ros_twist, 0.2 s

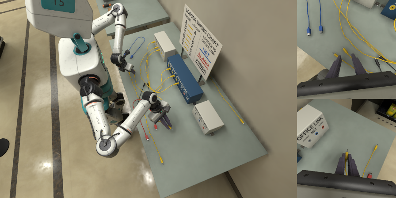R 398 -494 106, 27 -42 -87, -89 -45 -6, 11. L 305 39 63, 29 26 -92, 66 -75 0, 41. Base. Camera 246 -732 973, 10 47 -88, 94 -33 -7

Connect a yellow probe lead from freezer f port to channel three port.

right_twist: {linear: {x: 0.000, y: 0.000, z: 0.000}, angular: {x: 0.00, y: 0.00, z: 0.00}}
right_gripper: {position: 0.000}
left_twist: {linear: {x: 0.051, y: 0.049, z: -0.046}, angular: {x: 0.00, y: 0.00, z: 0.00}}
left_gripper: {position: 0.041}
cmd_vel: {linear: {x: 0.000, y: 0.000}, angular: {z: 0.00}}
